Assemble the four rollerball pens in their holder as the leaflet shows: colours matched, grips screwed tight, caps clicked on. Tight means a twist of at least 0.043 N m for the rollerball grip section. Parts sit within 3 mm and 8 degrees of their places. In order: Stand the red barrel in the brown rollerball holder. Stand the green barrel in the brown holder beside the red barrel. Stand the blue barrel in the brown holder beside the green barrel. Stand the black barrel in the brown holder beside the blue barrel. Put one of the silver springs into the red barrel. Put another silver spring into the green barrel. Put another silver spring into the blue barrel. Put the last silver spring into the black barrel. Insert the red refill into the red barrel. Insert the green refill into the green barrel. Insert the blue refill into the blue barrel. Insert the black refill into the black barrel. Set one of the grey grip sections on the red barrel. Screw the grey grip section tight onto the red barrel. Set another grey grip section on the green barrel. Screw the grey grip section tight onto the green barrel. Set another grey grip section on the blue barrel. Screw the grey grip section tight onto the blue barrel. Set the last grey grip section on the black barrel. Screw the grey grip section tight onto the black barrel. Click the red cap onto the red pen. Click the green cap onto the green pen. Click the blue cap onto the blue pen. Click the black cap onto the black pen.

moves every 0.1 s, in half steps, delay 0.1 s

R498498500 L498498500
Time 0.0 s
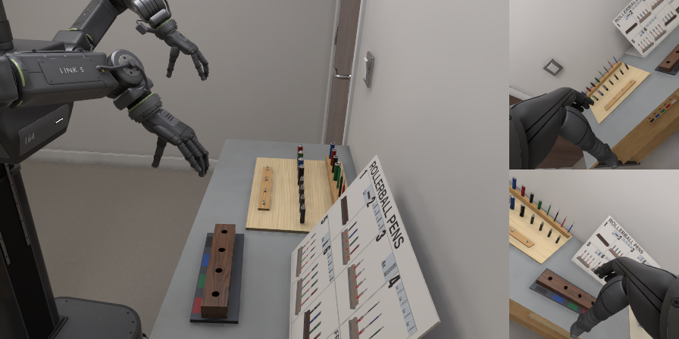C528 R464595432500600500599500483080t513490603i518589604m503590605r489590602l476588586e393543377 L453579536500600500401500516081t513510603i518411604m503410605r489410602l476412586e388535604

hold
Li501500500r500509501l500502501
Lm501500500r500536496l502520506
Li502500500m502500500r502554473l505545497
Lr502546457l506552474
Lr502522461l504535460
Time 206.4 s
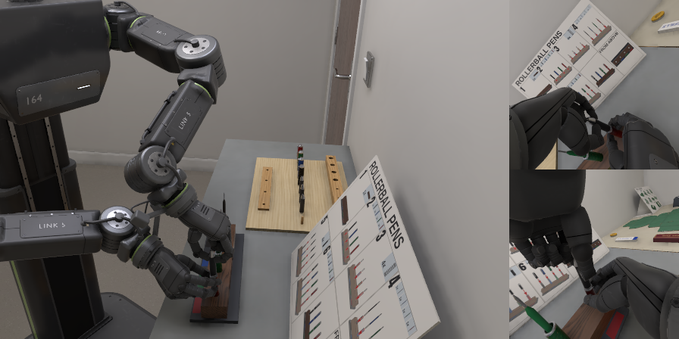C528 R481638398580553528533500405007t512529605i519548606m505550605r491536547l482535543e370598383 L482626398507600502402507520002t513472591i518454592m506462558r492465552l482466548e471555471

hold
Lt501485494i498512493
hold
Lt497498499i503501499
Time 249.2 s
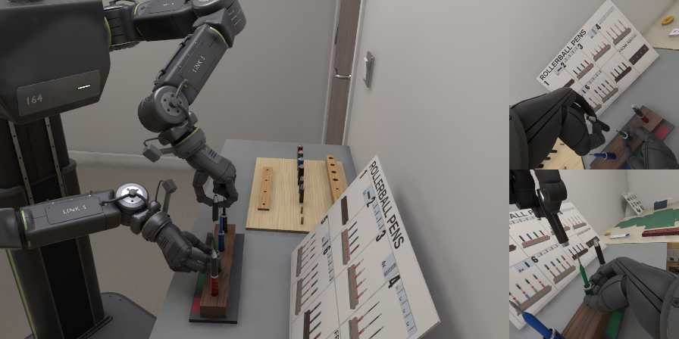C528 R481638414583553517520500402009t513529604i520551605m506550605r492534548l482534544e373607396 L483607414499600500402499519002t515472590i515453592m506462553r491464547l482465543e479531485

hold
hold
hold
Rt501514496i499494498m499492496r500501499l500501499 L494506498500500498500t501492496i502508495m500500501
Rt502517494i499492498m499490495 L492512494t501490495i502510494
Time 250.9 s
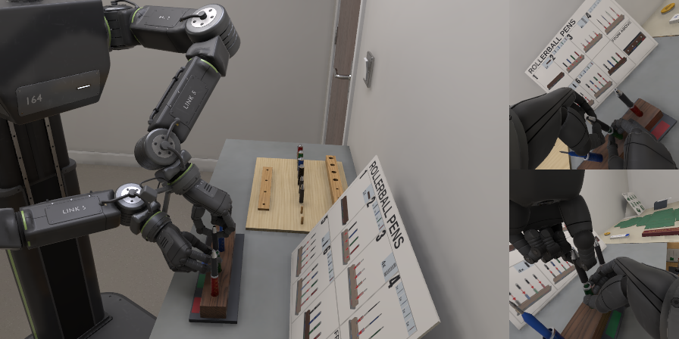C528 R481638414583553517520500402008t513529604i521550605m505549605r492536547l482535543e373607396 L482625414508600501402507519002t515472590i515453592m506462552r491464547l482465543e477541478

L498508502
hold
hold
hold
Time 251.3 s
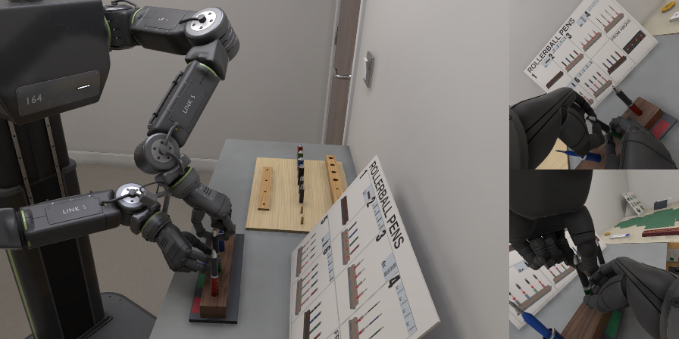C528 R481638414583553517520500402008t513529604i521550605m505549605r492536547l482535543e373607396 L482626414508600501402508519002t515472590i515453592m506462552r491464547l482465543e476542478

hold
R498498502
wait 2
R500498502t500506498i499497499m500497499
Rt500499500i500499500m500499500
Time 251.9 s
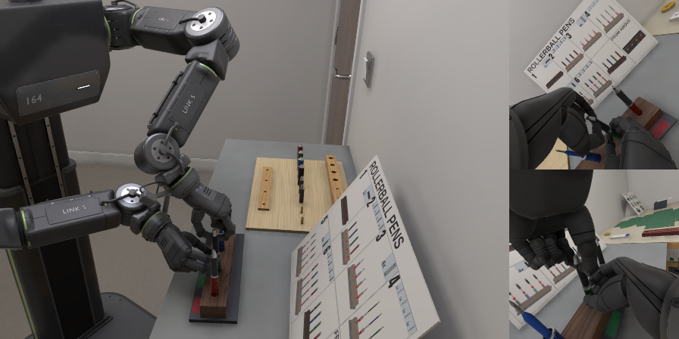C528 R481638414583553517520500402008t513529604i521550605m506549605r492536547l482535543e373607396 L482626414508600501402508519002t515472590i515453592m506462552r491464547l482465543e476542478

Ri500501500m500501500
Rt500499500i500502500m500502500
Rt500499500i500503500
Rt500498500i500503500m500503500
R498498502t500497500m500503500
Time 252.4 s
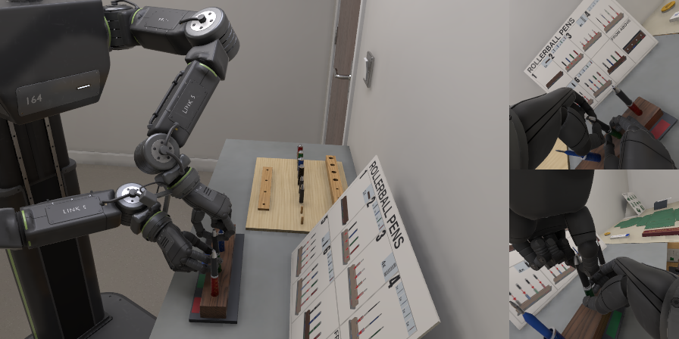C528 R481638414583553517520500402014t513526605i521553605m506552605r492536547l482535543e373607396 L482626414508600501402508519002t515472590i515453592m506462552r491464547l482465543e476542478

Rt500497500m500503500r500500501l500500501
Rr500499503l500499503
Ri500501500
Ri499501500m500501500r500499505l501498505
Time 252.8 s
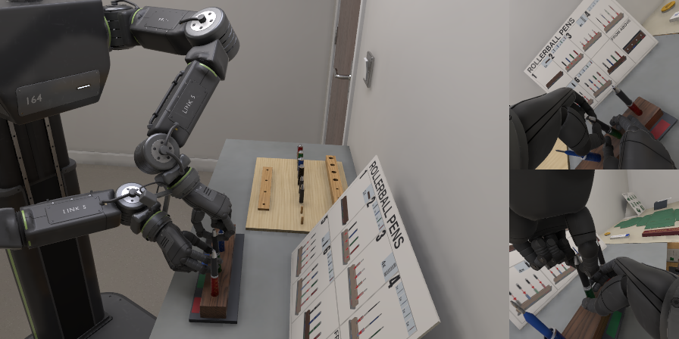C528 R481638414583553517520500402018t513523605i521555605m506555605r492535549l482534545e373607396 L482626414508600501402508519002t515472590i515453592m506462552r491464547l482465543e476542478

R500498500r500499504l500500503
R502498500t500506500i499496500m500495500r500499505l501499504
Ri500496500m500495500
Ri500496500
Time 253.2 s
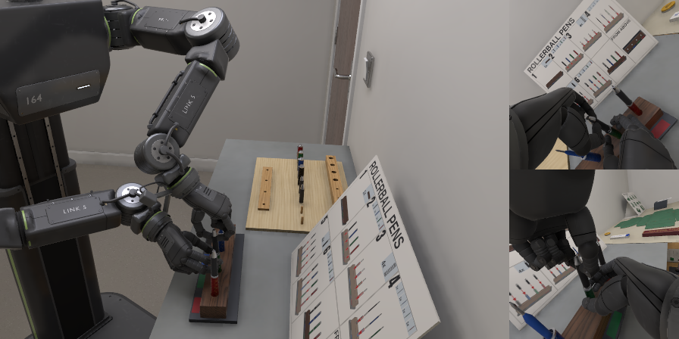C528 R481638414583553517520500402013t513527605i520553605m506552605r492534555l482533549e374607396 L482626414508600501402508519002t515472590i515453592m506462552r491464547l482465543e476542478

Rt500501500i500496500m500495500
Ri500496500m500497500
Ri500496500m499500500
Rt500506499i500499500m499498499
Rt501513496i499497498m499495497r500500499l500501499
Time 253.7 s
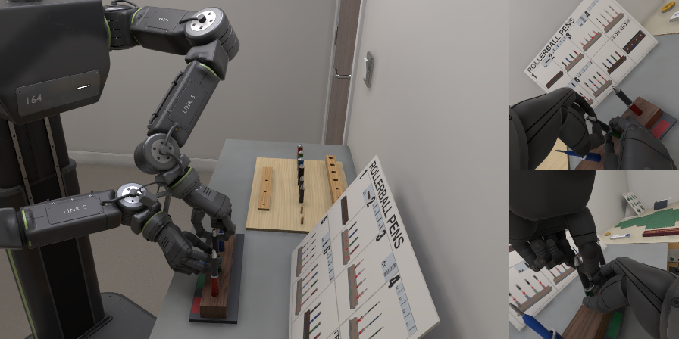C528 R481637414583553517520500402009t513528605i520550605m505550605r492533555l482533550e374607396 L482626414508600501402508519002t515472590i515453592m506462552r491464547l482465543e476542478

Rt502519493i499494497m500491496r500500497l500500498
Rt502520493i498492497m500490496
Rl501500498
R496498500t501518493r500500498l501500498
Rr500500498
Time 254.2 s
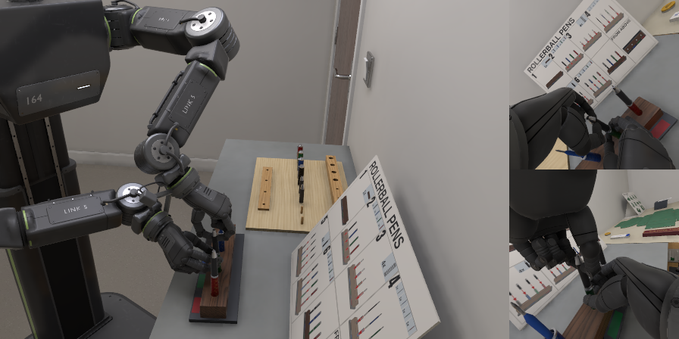C528 R481638414583553517520500402008t513529605i519549605m506549605r492533552l483533548e374607396 L482626414508600501402508519002t515472590i515453592m506462552r491464547l482465543e476542478

Rr500500498l500500498
hold
Rr500500498l500500498
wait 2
Rr499501499l500501499 Lt501495497i501505497m500500501r500500501l500500501
